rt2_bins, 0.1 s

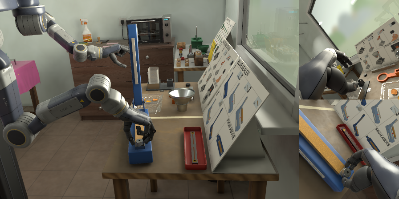R 492 -190 83, -1 -1 -100, 96 27 -1, 27, tips 15 25 124, 24 67 125, 6 68 125, -10 41 60, -21 39 54. L 459 378 220, 68 17 -71, -69 -17 -70, 47, tips 15 -16 124, 23 -77 126, 6 -78 126, -10 -40 66, -22 -39 59. Base. Camera 511 -1008 554, 3 93 -37, 100 -6 -7

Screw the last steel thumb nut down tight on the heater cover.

0 128 128 128 128 128 171 181 128 128 128 128 128 128 128 128 128 128 128 130 128 128 128 128 128 128 128 128 128 132 128 128 128 128 128 128 128 128 128 128 128 128 128 128 128 128 128 128
